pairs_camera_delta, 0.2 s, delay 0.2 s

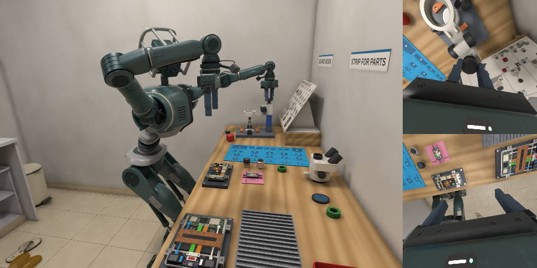R 37 -88 811, 5 96 29, -23 29 -93, 110. L 446 -230 1531, 6 95 29, 87 -20 46, 33. Base. Camera 484, -5 -96 -29

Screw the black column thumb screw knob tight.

R: position x=+0 y=+0 z=+0 | L: position x=+0 y=+1 z=+0 rotation rx=+3.3 ry=+49.0 rz=+14.6 grip=-33 | base forward=+0 left=+0 turn_left=+0.0
